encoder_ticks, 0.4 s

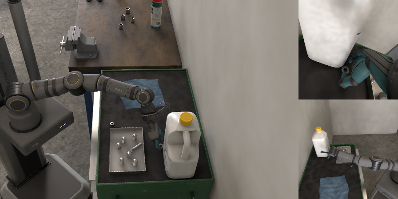R joints -55 75 -73 39 33 64 91, 647 278 13, 34 22 -92, 55 -84 0, 22, tips 13 15 91, 14 64 92, 5 37 62. Torso joints 537. Camera 1107 -408 1099, -44 56 -71, 76 65 4
1419,2896,1219,2491,2425,2773,3084,22,13,15,91,14,64,92,5,37,62,537

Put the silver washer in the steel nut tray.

1419,2913,1227,2495,2426,2755,3094,22,13,15,90,13,64,91,5,37,63,537
